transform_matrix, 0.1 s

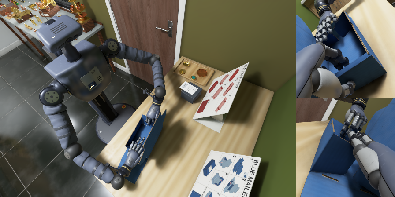R 519 -138 7, -16 57 -81, -2 82 58, 28, tips 50 106 74, 27 143 97, 4 154 102, -18 145 97, -40 123 85. L 482 70 53, 3 -17 -99, -17 97 -17, 22, tips 16 -32 123, 24 -69 125, 6 -69 125, -10 -40 63, -21 -39 57. Base. Camera 778 -204 969, -39 37 -84, 79 61 -9
right matrix: -0.986 -0.016 -0.164 0.519 -0.108 0.815 0.569 -0.138 0.124 0.579 -0.806 0.007; gripper: 0.028; thumb: 0.050 0.106 0.074; index: 0.027 0.143 0.097; middle: 0.004 0.154 0.102; ring: -0.018 0.145 0.097; little: -0.040 0.123 0.085
left matrix: -0.985 -0.171 0.033 0.482 -0.175 0.970 -0.168 0.070 -0.003 -0.171 -0.985 0.053; gripper: 0.022; thumb: 0.016 -0.032 0.123; index: 0.024 -0.069 0.125; middle: 0.006 -0.069 0.125; ring: -0.010 -0.040 0.063; little: -0.021 -0.039 0.057
base: 0.000 0.000 0.000

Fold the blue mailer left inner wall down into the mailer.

right matrix: -0.983 0.003 -0.185 0.518 -0.104 0.821 0.562 -0.138 0.153 0.572 -0.806 -0.003; gripper: 0.029; thumb: 0.051 0.104 0.076; index: 0.027 0.144 0.097; middle: 0.004 0.153 0.101; ring: -0.018 0.144 0.097; little: -0.041 0.120 0.088
left matrix: -0.985 -0.167 0.051 0.483 -0.174 0.945 -0.278 0.072 -0.002 -0.282 -0.959 0.052; gripper: 0.004; thumb: 0.016 -0.036 0.122; index: 0.023 -0.064 0.124; middle: 0.006 -0.064 0.124; ring: -0.010 -0.041 0.063; little: -0.021 -0.040 0.056
